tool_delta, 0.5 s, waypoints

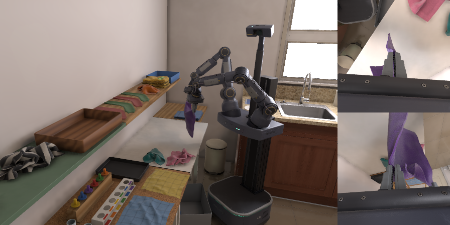R 170 594 1986, -26 86 -44, 85 -2 -53, 4. L 202 605 1786, -5 99 16, -95 0 -31, 3. Base. Camera 1670, 0 33 94, 100 -1 0

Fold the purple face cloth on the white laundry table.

R507503527481485471496 L502504475501521504498 B500500500
